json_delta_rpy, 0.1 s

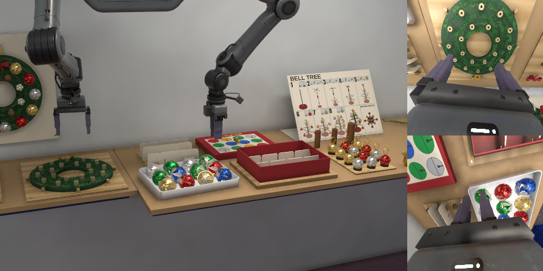R 129 -299 132, 0 0 -100, -99 -17 0, 24. L 119 220 179, 0 0 -100, 0 100 0, 94. Base. Camera -1883 118 818, 93 -17 -32, -18 -98 0

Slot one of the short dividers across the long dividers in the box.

{"right": {"position": {"x": 4.9, "y": 23.6, "z": 0.5}}}
